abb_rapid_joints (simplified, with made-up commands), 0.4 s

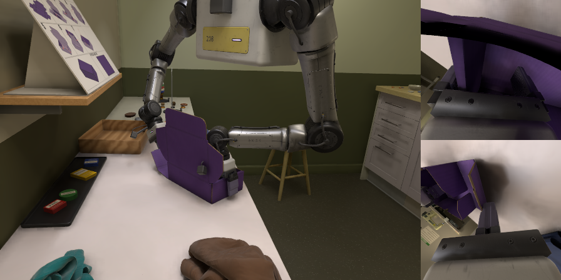R joints -30 65 -34 115 73 -35 10, 129 -289 61, -6 58 -82, 8 -81 -58, 0. L joints -27 6 -48 109 -21 -94 54, 98 38 23, -2 17 -99, 10 -98 -17, 89. Torso joints 492. Base. Camera 703 709 507, -60 -73 -33, -78 62 4
T_ROB_R: MoveAbsJ [-30.0,64.6,-34.5,115.4,73.3,-34.9,10.0], v10, fine, tool0;
T_ROB_R: g_MoveTo 0.0;
T_ROB_L: MoveAbsJ [-26.7,6.3,-48.3,108.7,-21.5,-94.0,53.5], v10, fine, tool0;
T_ROB_L: g_MoveTo 89.1;
Set_torso [491.5];
Set_base [0.0,0.0,0.0];

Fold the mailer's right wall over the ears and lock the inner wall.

T_ROB_R: MoveAbsJ [-28.2,56.9,-33.8,106.4,90.0,-38.4,-9.9], v100, fine, tool0;
T_ROB_L: MoveAbsJ [-26.0,5.6,-48.4,106.1,-22.7,-94.4,54.1], v30, fine, tool0;
T_ROB_L: g_MoveTo 89.8;
Set_torso [489.9];
